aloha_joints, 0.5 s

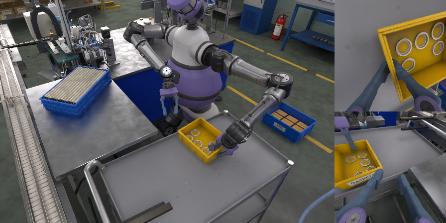R joints 108 -18 -111 89 -134 34 -87, 397 303 978, 39 72 -57, 82 -55 -14, 36. L joints 78 101 -90 94 110 -82 -5, 312 574 885, -3 -33 -94, 8 -94 33, 4. Torso joints 203. Camera 885 1002 1699, -43 -64 -64, -83 56 0
[1.367, 1.758, -1.577, 1.647, 1.927, -1.439, -0.091, 0.04, 1.881, -0.315, -1.934, 1.551, -2.344, 0.591, -1.520, 0.36, 0.203]

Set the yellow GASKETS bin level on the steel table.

[1.365, 1.734, -1.599, 1.562, 2.048, -1.460, -0.186, 0.00, 1.881, -0.314, -1.933, 1.552, -2.345, 0.592, -1.519, 0.36, 0.203]
